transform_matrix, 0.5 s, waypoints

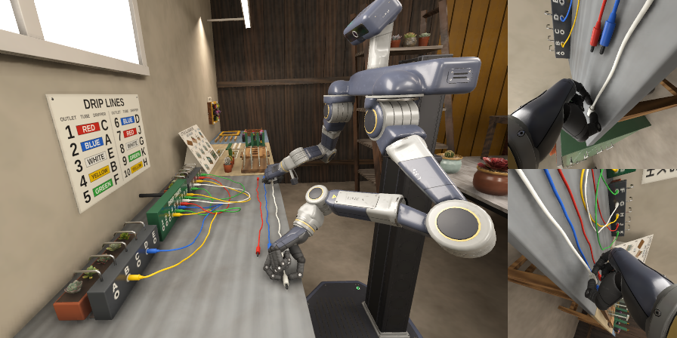R 367 -286 25, 0 -66 -76, 100 0 0, 2, tips 18 36 106, 19 60 107, 6 45 63, -10 43 55, -22 42 50. L 370 357 1, -1 66 -76, -100 -1 0, 8, tips 17 -31 106, 18 -63 107, 7 -45 63, -11 -43 56, -22 -42 51. Base. Camera 424 846 458, 3 -95 -30, -100 -2 -4
right matrix: -0.003 1.000 0.002 0.367 0.756 0.003 -0.655 -0.286 -0.655 0.000 -0.756 0.025; gripper: 0.002; thumb: 0.018 0.036 0.106; index: 0.019 0.060 0.107; middle: 0.006 0.045 0.063; ring: -0.010 0.043 0.055; little: -0.022 0.042 0.050
left matrix: 0.007 -1.000 -0.006 0.370 -0.756 -0.009 0.655 0.357 -0.655 0.000 -0.756 0.001; gripper: 0.008; thumb: 0.017 -0.031 0.106; index: 0.018 -0.063 0.107; middle: 0.007 -0.045 0.063; ring: -0.011 -0.043 0.056; little: -0.022 -0.042 0.051
base: 0.000 0.000 0.000

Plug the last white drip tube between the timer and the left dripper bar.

right matrix: -0.002 1.000 0.002 0.367 0.756 0.003 -0.655 -0.286 -0.655 0.000 -0.756 0.025; gripper: 0.000; thumb: 0.019 0.040 0.104; index: 0.019 0.055 0.105; ring: -0.010 0.044 0.055; little: -0.021 0.041 0.051
left matrix: 0.006 -1.000 -0.007 0.370 -0.755 -0.009 0.655 0.358 -0.655 0.001 -0.755 0.007; index: 0.018 -0.064 0.108; middle: 0.007 -0.044 0.069; ring: -0.010 -0.042 0.061; little: -0.022 -0.041 0.054
